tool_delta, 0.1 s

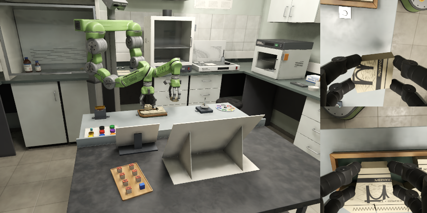R -81 577 1480, 0 100 0, 97 0 25, 32, tips 18 -23 146, 18 26 146, -18 32 146, -18 -32 146. L 118 543 1561, 0 100 0, -30 0 95, 38, tips 18 31 146, 18 -23 146, -18 -32 146, -18 30 146. Base. Camera 637, 1 37 93, 100 -2 0

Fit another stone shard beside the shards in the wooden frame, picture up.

R500500505500500500486t500513496i500479493m500481495r500520495 L500500499500500500485t500487496i500519493m500521494r500482495 B500500500
